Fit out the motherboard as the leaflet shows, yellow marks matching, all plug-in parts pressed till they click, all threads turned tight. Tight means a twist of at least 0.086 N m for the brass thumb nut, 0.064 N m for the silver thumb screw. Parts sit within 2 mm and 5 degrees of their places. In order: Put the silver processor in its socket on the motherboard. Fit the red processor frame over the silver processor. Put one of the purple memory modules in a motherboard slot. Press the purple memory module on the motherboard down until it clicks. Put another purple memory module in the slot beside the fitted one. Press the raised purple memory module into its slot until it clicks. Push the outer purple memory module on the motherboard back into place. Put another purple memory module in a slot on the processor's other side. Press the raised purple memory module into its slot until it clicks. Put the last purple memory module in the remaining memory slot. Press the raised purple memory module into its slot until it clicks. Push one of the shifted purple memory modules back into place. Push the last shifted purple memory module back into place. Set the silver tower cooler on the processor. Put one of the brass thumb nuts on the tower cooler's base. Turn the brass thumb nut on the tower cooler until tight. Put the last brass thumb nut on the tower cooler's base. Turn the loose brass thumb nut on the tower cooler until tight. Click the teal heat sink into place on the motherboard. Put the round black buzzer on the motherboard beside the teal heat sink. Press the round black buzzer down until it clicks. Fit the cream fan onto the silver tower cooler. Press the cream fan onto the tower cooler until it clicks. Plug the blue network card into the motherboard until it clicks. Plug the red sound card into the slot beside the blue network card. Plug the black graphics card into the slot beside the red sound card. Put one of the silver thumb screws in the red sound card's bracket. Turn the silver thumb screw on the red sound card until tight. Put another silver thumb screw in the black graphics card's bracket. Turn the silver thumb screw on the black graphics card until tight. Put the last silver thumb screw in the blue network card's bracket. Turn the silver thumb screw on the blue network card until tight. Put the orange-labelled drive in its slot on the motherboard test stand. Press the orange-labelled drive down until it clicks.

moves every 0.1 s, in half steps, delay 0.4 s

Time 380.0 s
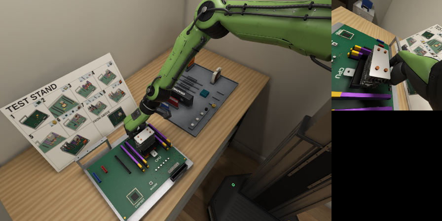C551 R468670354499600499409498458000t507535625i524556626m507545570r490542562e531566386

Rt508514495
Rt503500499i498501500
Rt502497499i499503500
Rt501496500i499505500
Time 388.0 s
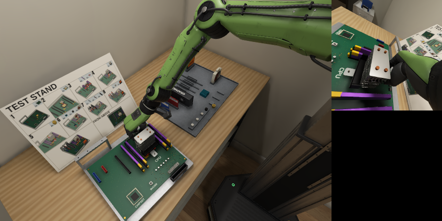C551 R468670354499600499409498458003t509533625i521558626m507545570r490542562e531566386

Rt502496500i499504500
Rt501496500i499504500
Rt497498500i503503500
Rt491501500i509500500
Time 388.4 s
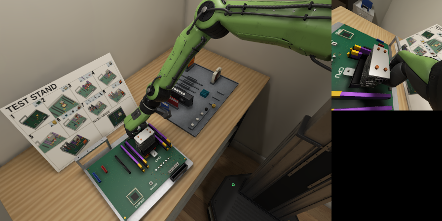C551 R468670354499600499409498459005t515532625i516559626m507545570r490542562e531566386

Rt487504500i512496500
Rt489506500i510494500
Rt496508499i503492499
Rt505511499i497490498
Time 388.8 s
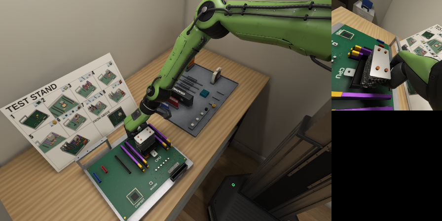C551 R468670354499600499409498458011t514528625i517563626m507545570r490542562e531566386

Rt510512498i494488496
Rt511508499i495491497
Rt511507499
Ri496492497
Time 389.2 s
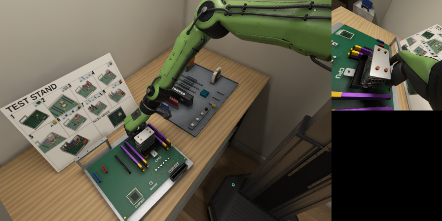C551 R468670354499600499409498458000t502535624i528556625m507545570r490542562e531566386

Rt510508498i495491496
Rt511509497
Rt511510496i495490495
Rt511512496
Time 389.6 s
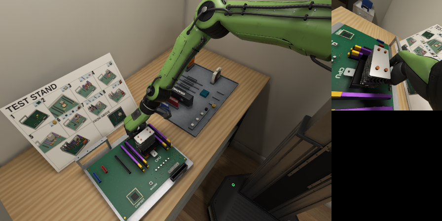C551 R468670354499600499409498459000t506536625i525555626m507545570r490542562e531566386

Rt510513496i497489496
hold
Rt504500500i498501500
Rt503497500i499503500
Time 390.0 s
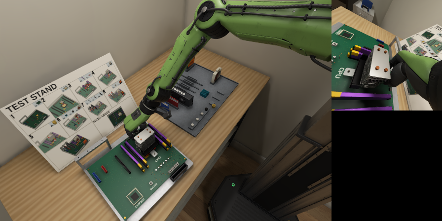C551 R468670354499600499409498458003t509533625i520558626m507545570r490542562e531566386

Rt503495500i500505500
Rt500497500i502503500
Rt493500500i506501500
Rt488504500i511497500
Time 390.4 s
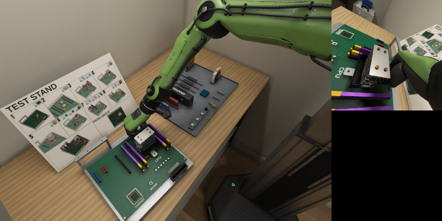C551 R468670354499600499409498458006t514531625i515560626m507545570r490542562e531566386

Rt487506500i511494500
Rt493507499i506493499
Rt502509499i499491498
Rt509512499i495489497
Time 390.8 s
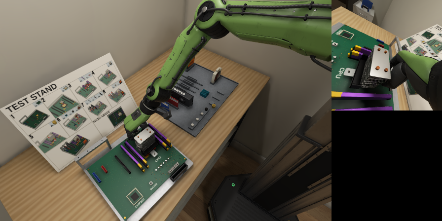C551 R468670354499600499409498458011t511528625i520563626m507545570r490542562e531566386

Rt510512498i494488496
Rt510507499i495492497
Rt511507499
Rt511508498i496492496
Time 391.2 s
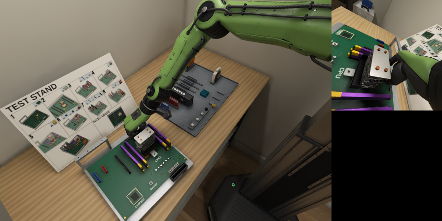C551 R468670354499600499409498458000t504536625i527555625m507545570r490542562e531566386

Rt511509497i496491496
Rt512510497i496491496
Rt512511496i496490496
Ri496489496
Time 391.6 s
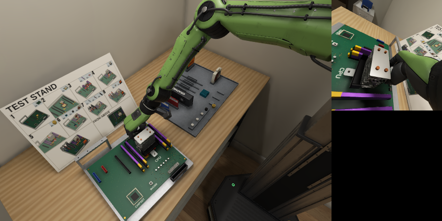C551 R468670354499600499409498458000t506536625i524556626m507545570r490542562e531566386

hold
Rt510514496
Rt506498500i499503500
Rt505496500i499505500
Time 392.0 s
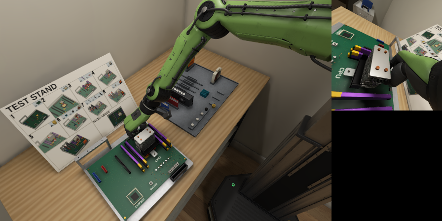C551 R468670354499600499409498458003t509533625i519558626m507545570r490542562e531566386

Rt503496500
Rt496498500i504503500
Rt490502500i510499500
Rt487505500i512495500
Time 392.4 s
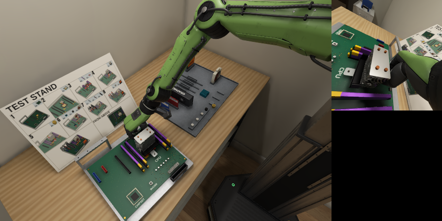C551 R468670354499600499409498458007t514530625i516560626m507545570r490542562e531566386

Rt491507500i509493500
Rt498508499i502492499
Rt506511498i496490497
Rt510512498i494488496
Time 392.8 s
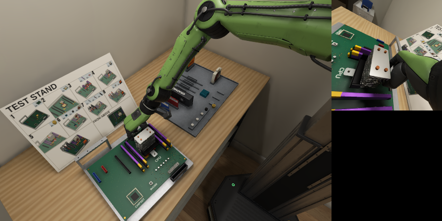C551 R468670354499600499409498459010t509529625i523563626m507545570r490542562e531566386

Rt511507499i495491497
hold
Rt510508498i495491496
Rt510509498i495491496
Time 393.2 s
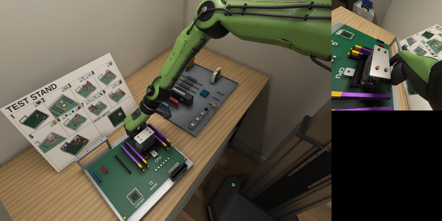C551 R468670354499600499409498459000t504537624i527555625m507545570r490542562e531566386

Rt511509497i495491495
Rt512510497i496490496
Ri496490496
Rt512512496
hold
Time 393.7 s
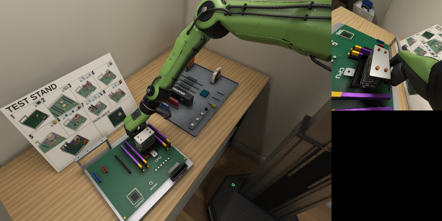C551 R468670354499600499409498458000t506535624i523556626m507545570r490542562e531566386

Rt508511497i500489496
Rt506503499i499497498
Rt506496500i499504500
Rt506494500i499506500
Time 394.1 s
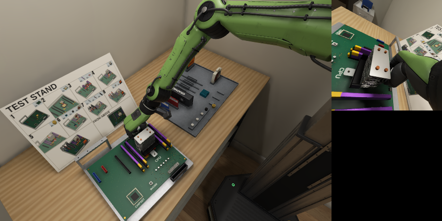C551 R468670354499600499409498458003t510533624i517558626m507545570r490542562e531566386

hold
Rt501498500
Rt499499500i500501500
hold
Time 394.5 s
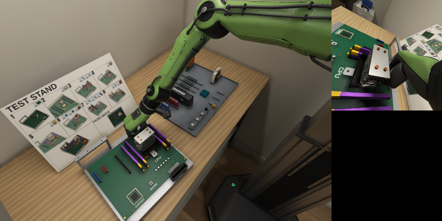C551 R468670354499600499409498458007t513530624i515561625m507545570r490542562e531566386

Rm500500501
Rt500501500i500501500m500499504r500499503
Rr500498504
Rt500499500i500502500
R502500500502502498500
R502498500
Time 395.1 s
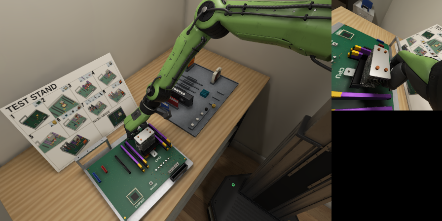C551 R468670354499600499409498458012t515527624i515564625m507545570r490542562e531566386

R502498498502500498500
hold
hold
hold
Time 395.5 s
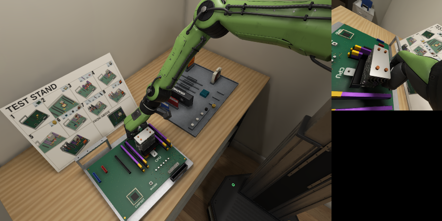C551 R468670354500600499409499459013t515527624i515566625m507544574r490540566e531565385

Rt500505500i500496500
hold
Ri500495500
Rt499504500i500495500
Rt500503500i501495500
